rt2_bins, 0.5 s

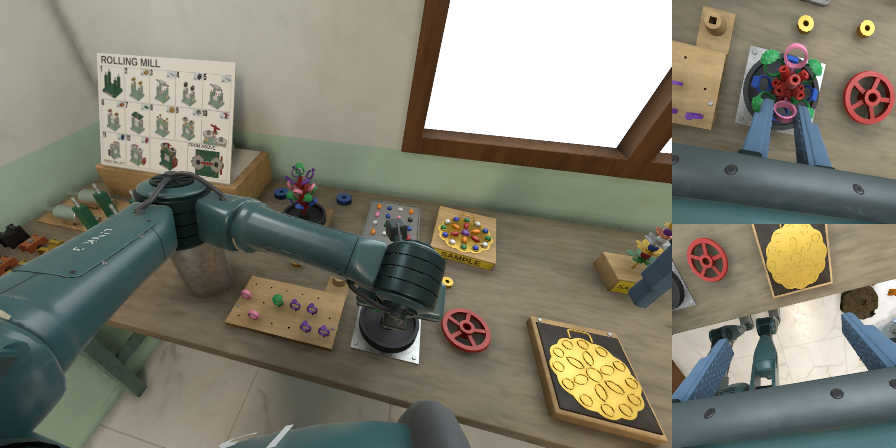R 377 -299 286, 0 0 -100, 0 -100 0, 110. L 407 7 121, 45 2 -89, 3 -100 -1, 22. Base. Head 16 41. Camera 110 23 547, 72 20 -66, 27 -96 0

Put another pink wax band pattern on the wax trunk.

0 128 128 128 128 128 128 0 128 128 128 128 128 128 195 128 128 128 128 128
